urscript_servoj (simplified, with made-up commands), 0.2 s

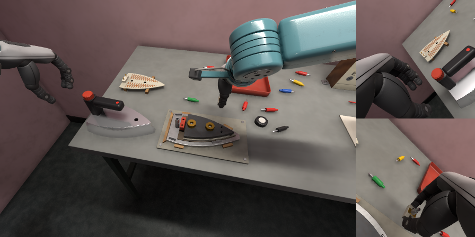R joints 130 37 -113 122 66 -82 106, 534 -164 879, -1 0 -100, 95 -32 -1, 9, tips 15 30 124, 16 65 125, 6 43 67. L joints 100 63 -68 118 75 -76 34, 546 244 937, 0 0 -100, -94 35 0, 38, tips 15 -20 125, 24 -73 126, 7 -74 126. Torso joints 160. Base. Camera 212 -8 1205, 63 -7 -77, -10 -99 0
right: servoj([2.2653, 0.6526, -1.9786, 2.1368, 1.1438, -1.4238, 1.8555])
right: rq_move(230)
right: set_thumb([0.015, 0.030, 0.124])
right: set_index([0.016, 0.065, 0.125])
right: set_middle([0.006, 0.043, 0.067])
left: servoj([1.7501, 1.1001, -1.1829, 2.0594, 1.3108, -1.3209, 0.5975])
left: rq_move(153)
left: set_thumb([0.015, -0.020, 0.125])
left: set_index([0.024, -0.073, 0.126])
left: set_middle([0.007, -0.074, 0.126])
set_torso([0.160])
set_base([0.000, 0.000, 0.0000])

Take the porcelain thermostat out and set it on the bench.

right: servoj([2.2094, 0.6238, -2.0125, 1.9278, 1.1046, -1.3002, 1.7143])
right: rq_move(255)
right: set_thumb([0.016, 0.044, 0.119])
right: set_index([0.018, 0.050, 0.120])
right: set_middle([0.006, 0.043, 0.064])
left: servoj([1.7474, 1.0999, -1.1844, 2.0587, 1.3091, -1.3186, 0.5974])
left: set_middle([0.008, -0.074, 0.126])
